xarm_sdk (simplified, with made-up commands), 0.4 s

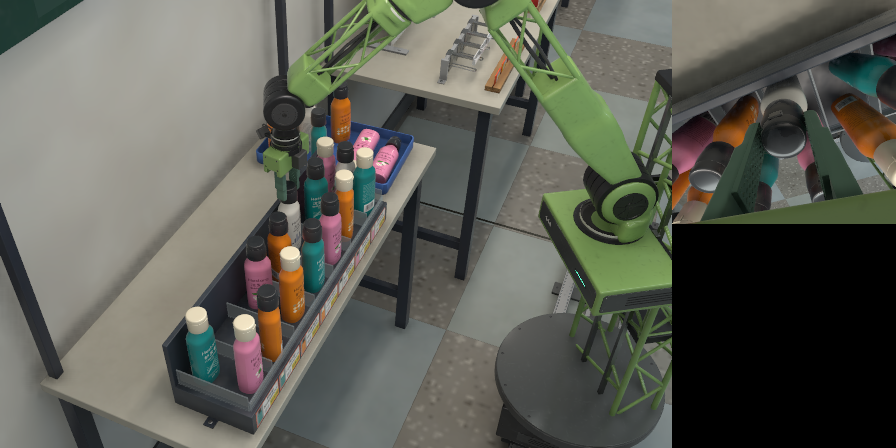R 836 -76 239, 0 0 -100, -67 -75 -1, 39. Base. Camera 960 1293 1374, -13 -73 -67, -99 17 0
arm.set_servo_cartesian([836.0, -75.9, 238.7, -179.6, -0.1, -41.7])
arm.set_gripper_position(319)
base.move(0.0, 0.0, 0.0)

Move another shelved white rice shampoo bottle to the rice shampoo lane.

arm.set_servo_cartesian([835.2, -75.9, 230.2, -179.8, 0.1, -41.9])
arm.set_gripper_position(246)
base.move(0.0, -0.1, 0.0)
